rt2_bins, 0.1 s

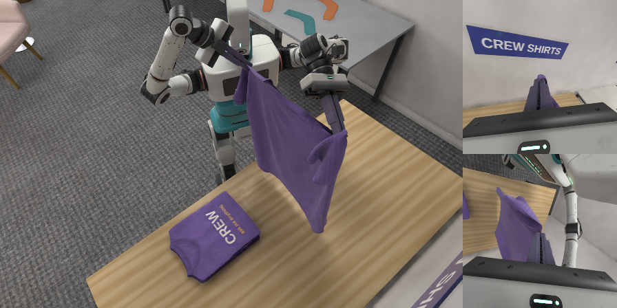R 340 -45 1476, 3 67 -74, -39 69 61, 2. L 694 101 1475, 92 -6 -39, 10 -92 38, 3. Base. Camera 1099 -248 2097, -57 8 -82, 26 96 -8

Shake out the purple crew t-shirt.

0 132 120 127 126 124 126 255 131 120 127 126 127 127 253 128 128 128
